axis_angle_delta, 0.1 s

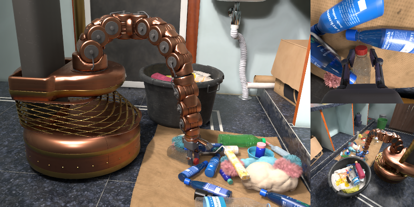R 551 -62 36, 12 17 -98, -54 -81 -21, 41. Camera 498 -1346 808, -10 93 -36, 99 11 2

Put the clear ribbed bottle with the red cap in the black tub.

position: 0.0 0.0 0.0; rotation: -0.95 -0.16 -0.28 0.1; gripper: 2.6
